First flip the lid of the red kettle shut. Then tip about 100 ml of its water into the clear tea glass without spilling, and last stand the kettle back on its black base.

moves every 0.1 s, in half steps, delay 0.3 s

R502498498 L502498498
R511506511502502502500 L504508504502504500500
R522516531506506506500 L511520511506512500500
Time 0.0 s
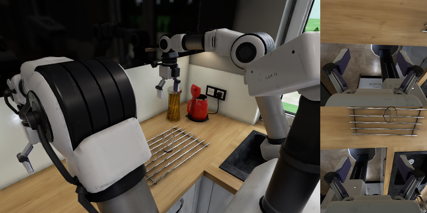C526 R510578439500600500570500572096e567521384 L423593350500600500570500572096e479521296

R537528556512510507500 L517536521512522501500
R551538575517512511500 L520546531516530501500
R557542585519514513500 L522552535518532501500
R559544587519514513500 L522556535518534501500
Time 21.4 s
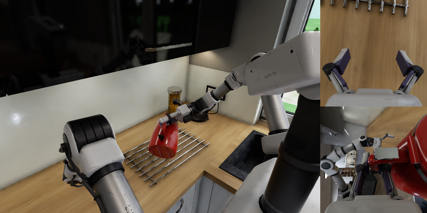C526 R504611432411526463509590542016e601540423 L450664394543577548575500433096e462561331

R502478498540500494500
R505482510540498492500
R507484518540500492500
R508490532540500492500
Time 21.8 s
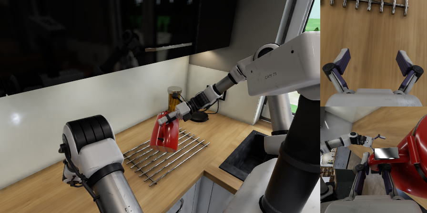C526 R503608429413540471514577562016e602534416 L450664394543577548575500433096e462561331

R511498541540500492500
R514508559540500492500
R517518575542500491500
R521528589539500490500
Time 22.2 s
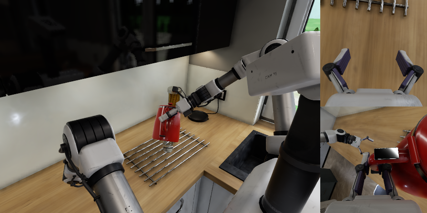C526 R505606436416552485518553583016e604529410 L450664394543577548575500434096e462561331

R528534598539500490500
R538536600534502492500
R548534597530504494500
R560532593526504494500
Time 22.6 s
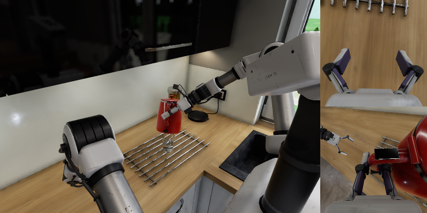C526 R509612453419559499520529594016e606534416 L450664394543577548575500434096e462561331

R570528590522504495500
R575526584516506495500
R581524581514506495500
R583522577512506495500
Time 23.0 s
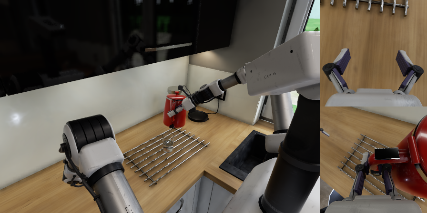C526 R518619471421561509522514597017e613542423 L450664394543577548575500434096e462561331

R587520575510506495500
R585518575508510496500
R581518579508512498500
R569520584508518498500
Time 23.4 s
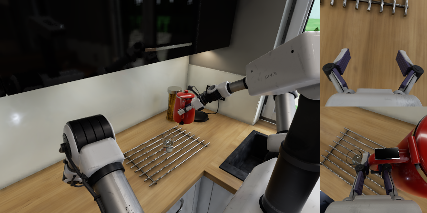C526 R534625488422561516525507597017e626554429 L450664394543577548575500434096e462561331

R562522590508522498500
R548522595506528496500
R538520600506534496500
R526518601506538496500
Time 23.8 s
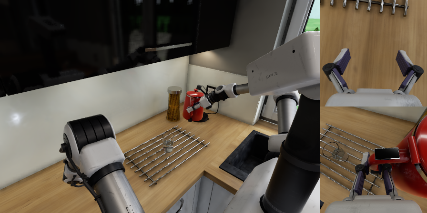C526 R550630507425561526536505593017e633565432 L450664394543577548575500434096e462561331

R516518597506540496500
R506516596506542496500
R500514592506544498500
R495512588506544498500
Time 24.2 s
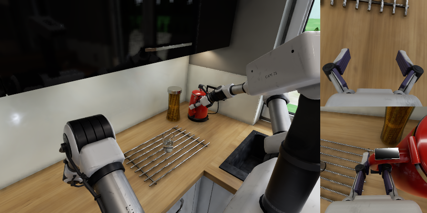C526 R556635525433562540554504584017e624567436 L450664394543577548575500434096e462561331

R495514588506544496500
R495516586506540496500
R495518578506538498500
R495524548506526498500
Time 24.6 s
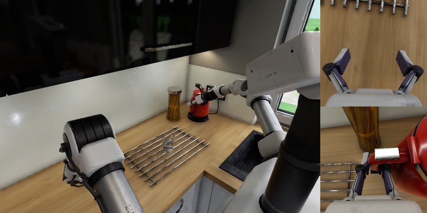C526 R555639545448562558576504565017e607572442 L450664394543577548575500434096e462561331

R497524518
R502514500
hold
R503494490502502496500
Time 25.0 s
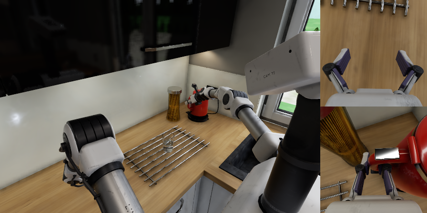C526 R554645559461562568588503547017e590588446 L450664394543577548575500434096e462560331

hold
hold
hold
hold
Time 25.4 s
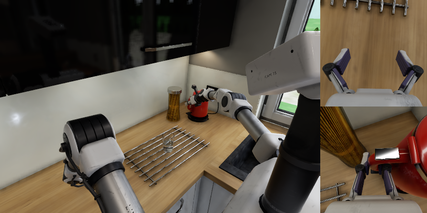C526 R554647559462562569589503546017e589590446 L450664394543577548575500434096e462560331

hold
R502492492
hold
hold
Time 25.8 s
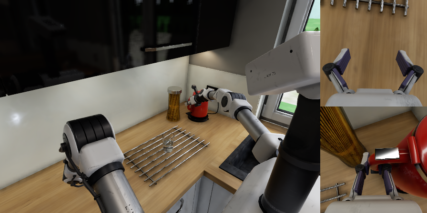C526 R554647559462562569589503546017e589591446 L450664394543577548575500434096e462560331

hold
hold
hold
hold
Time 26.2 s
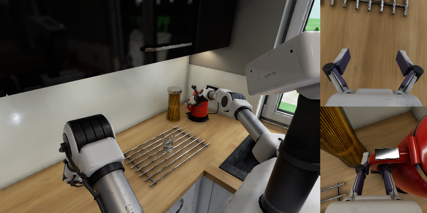C526 R554647560462562569589503546017e589591446 L450664394543577548575500434096e462561331

hold
R502506492502500498500
R502516492
R502522494502500500500
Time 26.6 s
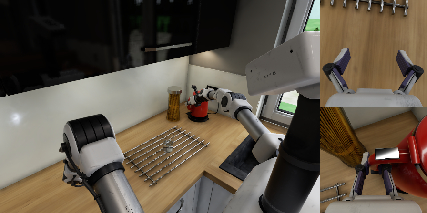C526 R554647559462562569589503546017e589591446 L450664394543577548575500434096e462561331

R502514494
R502510492
hold
R501498490
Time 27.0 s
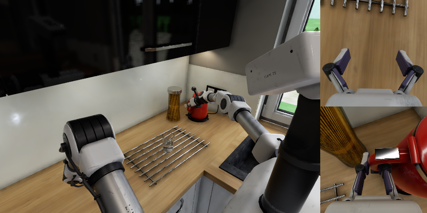C526 R554651560461562568588504547017e588594447 L450664394543577548575500434096e462560331

hold
hold
hold
R504498494500502500522
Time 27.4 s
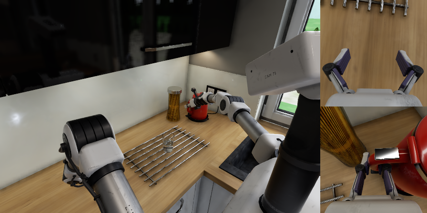C526 R554652559462562569588503547016e588595447 L450664394543577548575500434096e462560331

hold
hold
hold
R501494490
